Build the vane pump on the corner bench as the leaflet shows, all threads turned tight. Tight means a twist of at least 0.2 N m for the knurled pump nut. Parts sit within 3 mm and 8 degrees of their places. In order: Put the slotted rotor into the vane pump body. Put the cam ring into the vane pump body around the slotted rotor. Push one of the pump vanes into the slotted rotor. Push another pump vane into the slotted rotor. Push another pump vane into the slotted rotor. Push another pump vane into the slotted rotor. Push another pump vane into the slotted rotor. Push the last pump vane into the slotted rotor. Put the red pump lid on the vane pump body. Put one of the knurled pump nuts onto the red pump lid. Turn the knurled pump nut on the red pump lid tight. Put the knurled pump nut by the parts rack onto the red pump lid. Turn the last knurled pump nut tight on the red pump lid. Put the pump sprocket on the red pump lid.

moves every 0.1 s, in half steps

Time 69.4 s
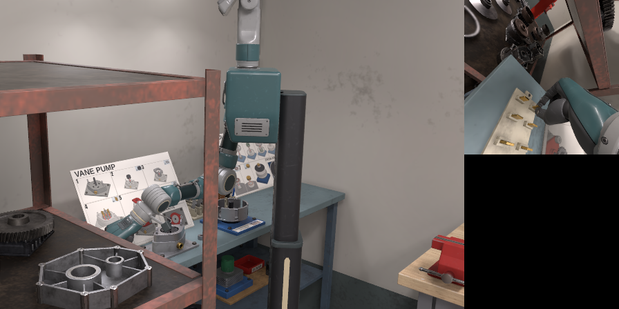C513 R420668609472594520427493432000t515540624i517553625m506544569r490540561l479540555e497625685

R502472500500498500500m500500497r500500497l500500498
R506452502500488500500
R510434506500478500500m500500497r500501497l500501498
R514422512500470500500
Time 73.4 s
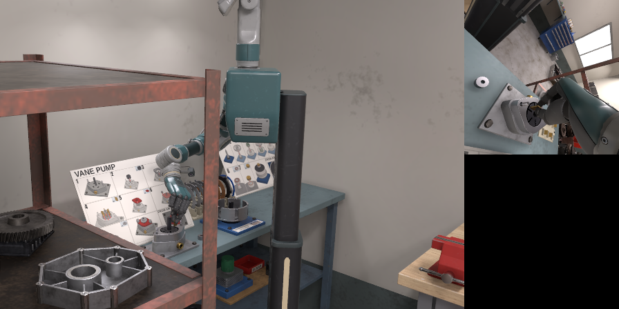C513 R462652650478593470569493428000t515540624i517553625m506545563r490542556l478541551e493599750

R498502500498498496500
R494506502496494492500
R494508502496494492500
R498510500498496494500
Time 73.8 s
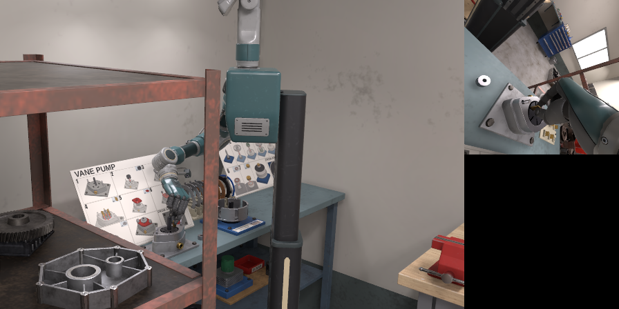C513 R461653651484593467571488431000t515540624i517553625m506545563r490542556l478541551e491599749

R502508498
R502508498
R502508498
R502506498
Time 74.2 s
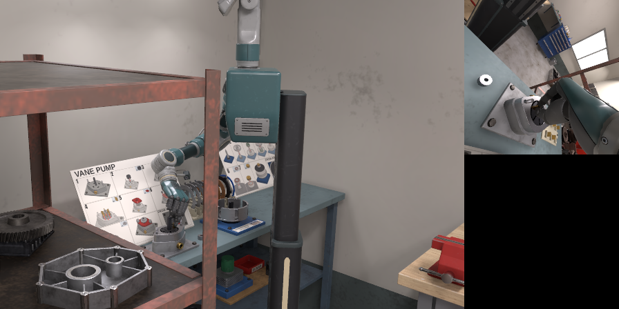C513 R461655651485593467571487431000t515540624i517553625m506545563r490542556l478541551e491600749

R502504498
hold
hold
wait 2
R502502498496500504500
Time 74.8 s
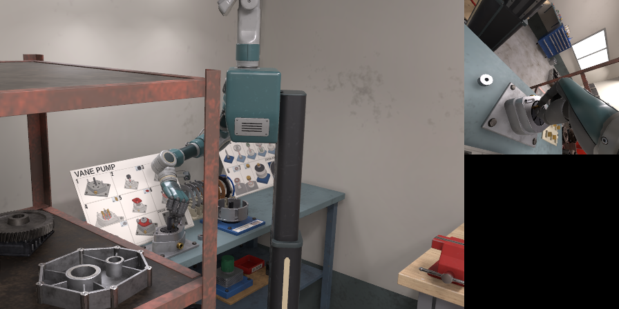C513 R461655651485593467571487431000t515540624i517553625m506545563r490542556l478541551e491600749

R502504498492500508500t502508497i501492497r500501500
R504504500490500510500t500503499i500497499
R502504500490500510500t500499500i500501500r500499500
Rt500499500i500502500r500499500
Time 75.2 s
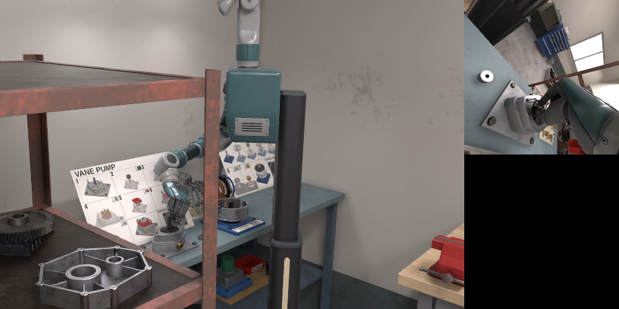C513 R461656651479590461572487432000t515539624i516554626m506545563r490542556l478541551e495599750

Rt500498500i500502500
Rt501497500i500502500
Rt500493500i499506499m500500502r500500501l500499501
R502490498t501491501i499507500m500500504r500498503l501498503
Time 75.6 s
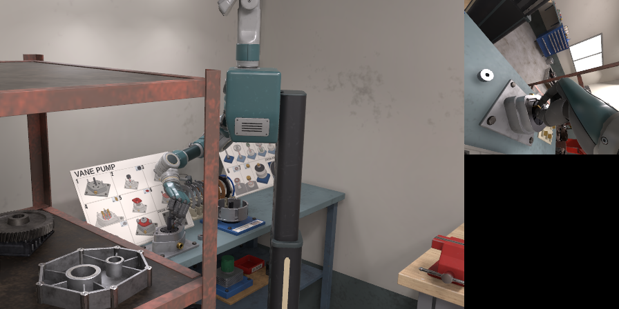C513 R461656651478589460572487432000t515538623i516556626m506545563r490542556l478541551e495599750

R502474496500502500500t501490501i499505500m500499504r500499506l501498505
R502454492500512500500t501496501m500499507r500499504
R504440486500524498500t500501500r500500503
R502432480500534498500m500501504r500500502l500500502
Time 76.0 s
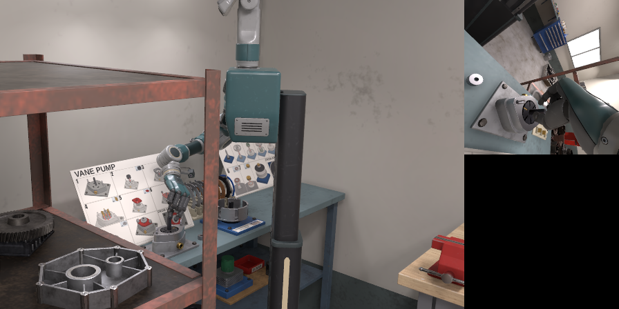C513 R461649650476589462568487428008t515529625i516561625m506544569r490540561l479539556e496597753

R496432472502536498500m500500502r500500502
R486440462502538496500m500500502r500500502l500500502
R480452452500538496500r500500502
R473466444500538498500m500500502r500500502l501500502
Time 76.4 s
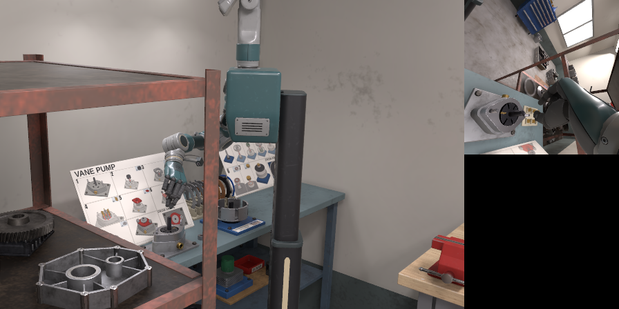C513 R457635643469590471543487411006t515532624i515561625m506544573r490540564l478539558e495600750

R469480440502538498500r500500502
R465494436502538498500
R465506438502538498500e505560418
R467516440500538498500
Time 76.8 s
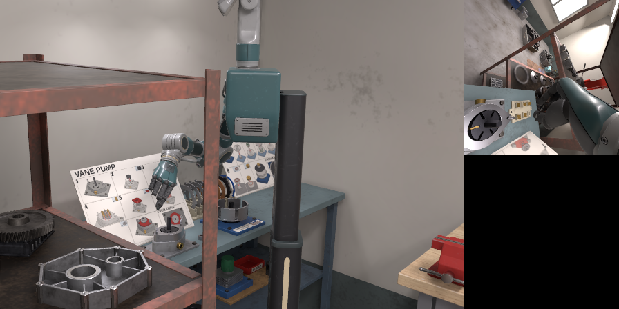C513 R449633631464592482517487402006t515532624i515561625m506544574r490540566l479539559e493612735

R467524442500540498500
R468530446502538498500
R470534448502538498500
R470538450502538500500
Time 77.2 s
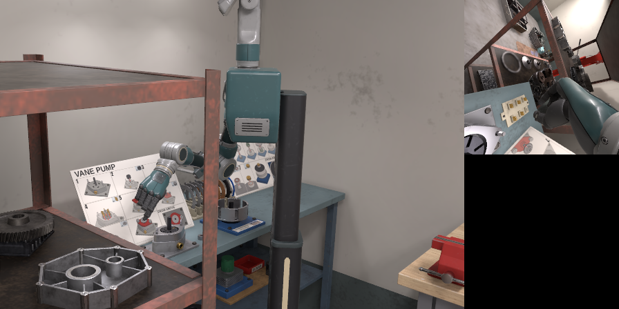C513 R443638622463592492492488401006t515532624i515561625m506544574r490540566l479539559e497621717

R472542452502538500500
R474546454502538500500
R474546456502538500500
R476548456502538498500
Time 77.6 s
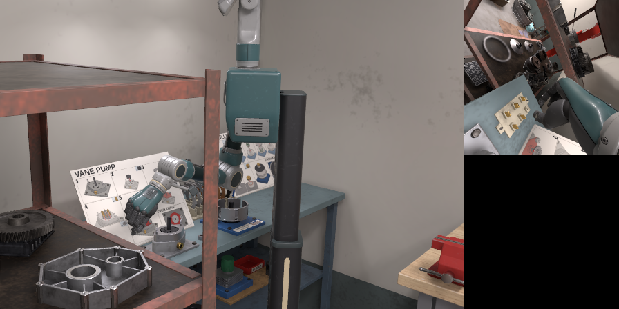C513 R436648612464593505461490408006t515532624i515561625m506544574r490540566l479539559e503626699

R476550458502538498500
R478550462502536500500e519500426
R480550466502536500500e497496444
R484544470502530500500e480494462
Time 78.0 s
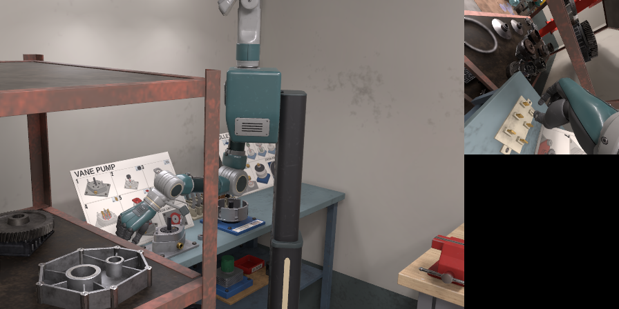C513 R431658605469594515438492422006t515532624i515561625m506544574r490540566l479539559e506626684

R486534478502524500500e474494472
R490522486500518500500e478496484
R496514492500510500500e482496492
R500506496500504500500e490498498
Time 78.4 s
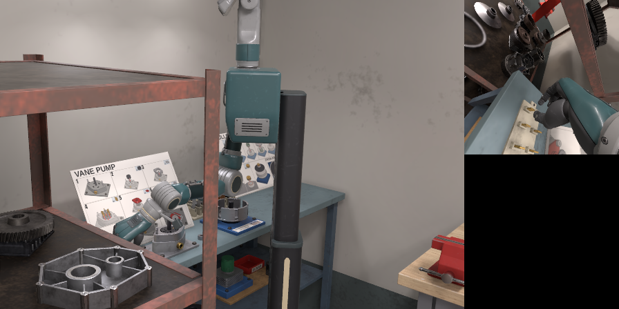C513 R428664601471594520428493431006t515532624i515561625m506544574r490540566l479539559e502625680

hold
R502500500
hold
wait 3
R502500502
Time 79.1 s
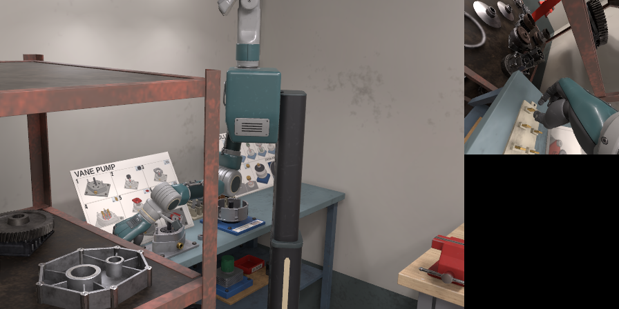C513 R428664601472594520427493432006t515532624i515561625m506544574r490540566l479539559e501625680

hold
hold
hold
R502506500e492500504
R502512500e486498510
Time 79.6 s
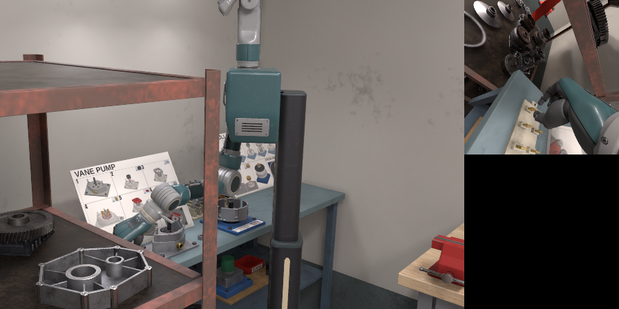C513 R428665601472594520427493432006t515532624i515561625m506544574r490540566l479539559e501625680

R502518502e484498512
R502518500t500502500i500497500e484498512
R502514500t500505500i501495500e484498510
R502508500e484498510
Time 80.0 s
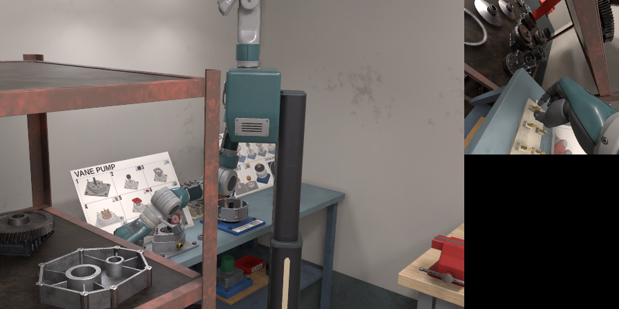C513 R428668601472594520427493432002t515534624i516558626m506544574r490540566l479539559e498625683

Rt500504500i501495500
Rt499504500i500495500
Rt499504500i500495500
Rt500504500i501496500
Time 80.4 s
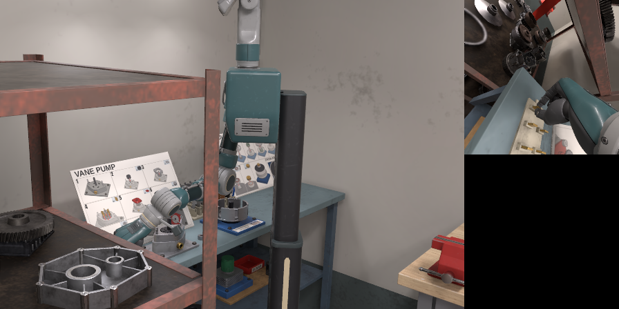C513 R428668602472594520427493432000t515538625i516554626m506544574r490540566l479539559e496625683

Rt500501499i500497499
Rt501505498i501493497m500500499r500500499l500500499
Rt502510496i502489495m500500497r500500497l500500497
Rt502514495
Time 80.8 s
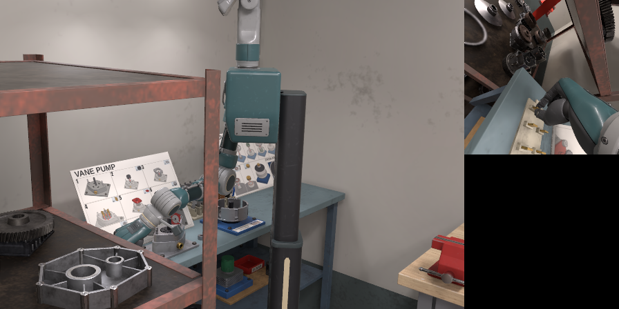C513 R428668602472594520427493432000t515537624i517550625m506544572r490540564l479539557e496625683

Ri501493497m500500497r500500497
Rt501513496i501493497m500500497r500500497l501501498
R502498500i501493497m500500497l501501498
R502488500i501493497m500500497r500500497l501501498e484496508
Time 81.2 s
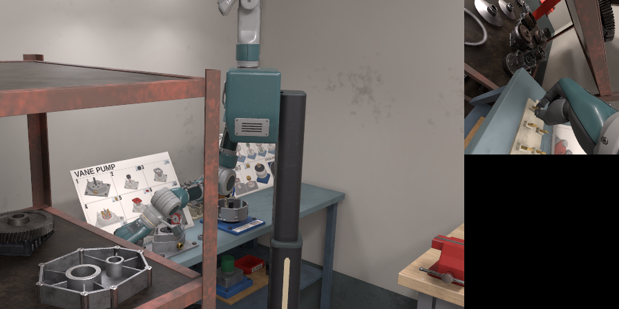C513 R428668601472594520427493432000t515537625i517550625m506544569r490540561l479540555e496625683

R502474500500498500500i501493497m500500497r500501497l500500498e470494516
R504458504500488500500e466492528
R508448508500476500500t502513496m500500497r500501497l500500498
R510442514502468500500
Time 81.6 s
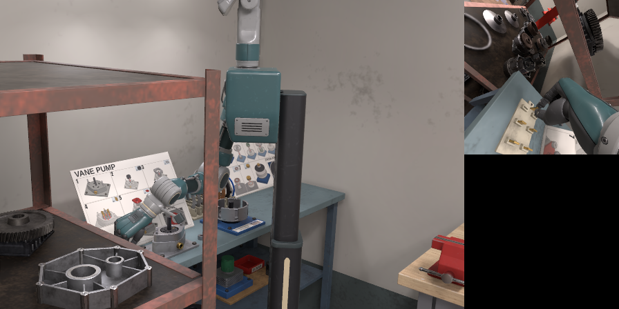C513 R429659603469594517436493424000t515537625i517550625m506544565r490541558l479540553e491623689

R512442516502464500500i501494497m500500497r500501498l500501498
R514442518500462500500
R514444520500462500500
R516446524500462500500i501494497m500501499r499502499l500501500
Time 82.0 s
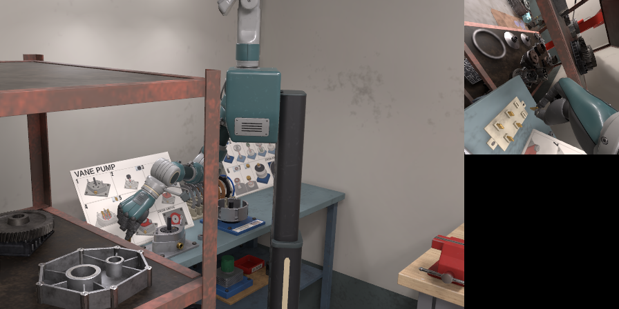C513 R432647606465593508459493409000t515537625i517550625m506544563r490542556l478541551e484620700

R518448528500462500500e469476558
R522450534500462498500e473474560
R524454536500462498500e471470562
R526462540500462500500
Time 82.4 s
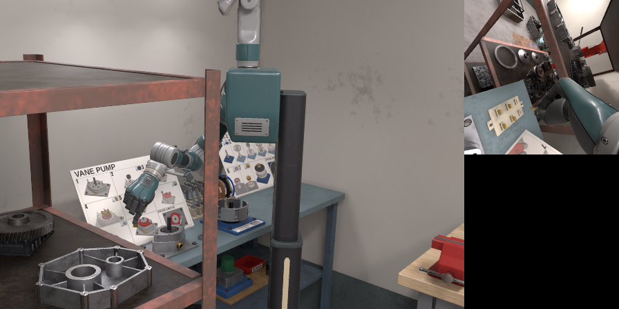C513 R436637613464593498486492401000t515537625i517550625m506545563r490543556l478542551e477615713

R526468544502462500500
R528476550502462500500
R530484552500462500500
R532496554500462498500
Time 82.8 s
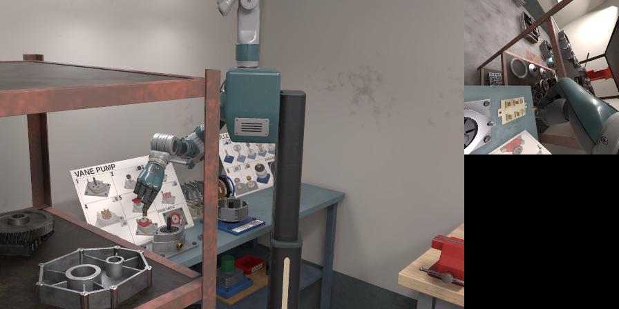C513 R441633623465593489511493401000t515537625i517550625m506545563r490543556l478542551e474606729

R530504552500462498500
R528512550502462500500t503513495i501494497
R528522550502462500500
R526532546500462500500
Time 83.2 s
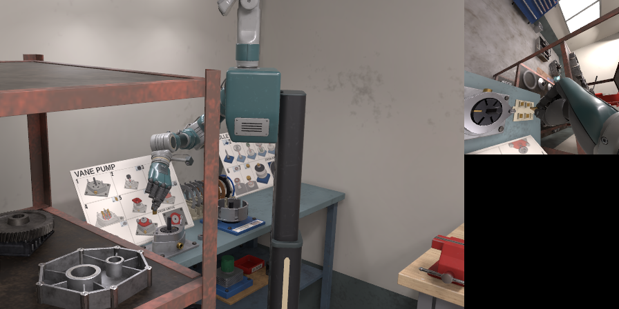C513 R448636635470593479541493409000t515537624i517550625m506545563r490543556l478542551e474597742

R524540542500462498500
R518546534502462500500
R514550526502464500500
R510548516500470500500
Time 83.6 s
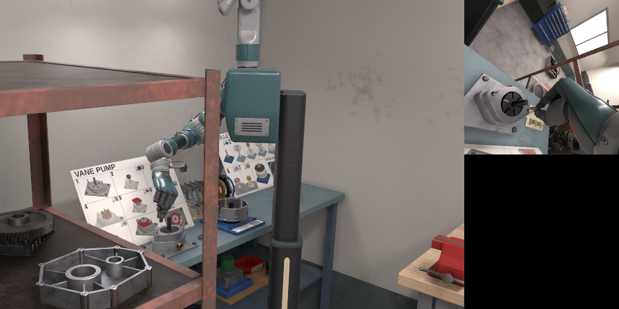C513 R452645641476593473561493421000t515537624i517550625m506545563r490543556l478542551e475593746

R506540508500478500500
R506528502500488500500
R504516500
hold
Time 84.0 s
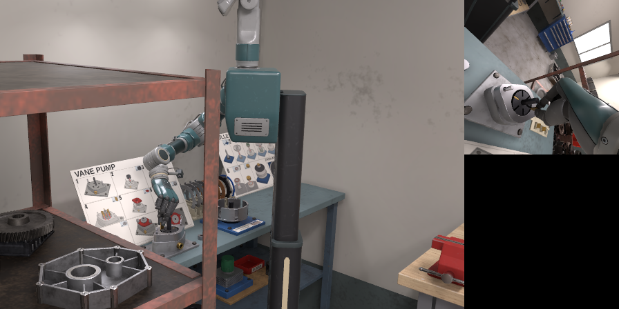C513 R453651642479593470569493428000t515537624i517550625m506545563r490543556l478542551e475594745

R502502498502500500500
hold
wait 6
R502498496
hold
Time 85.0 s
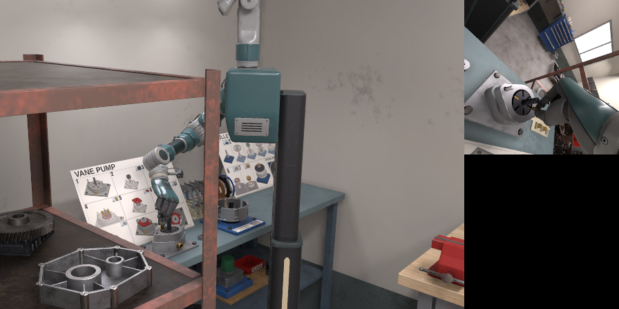C513 R453651642479593471569493428000t515537624i517550625m506545563r490543556l478542551e475594745

Rt504514496i501495498
hold
hold
R508504498498500498500
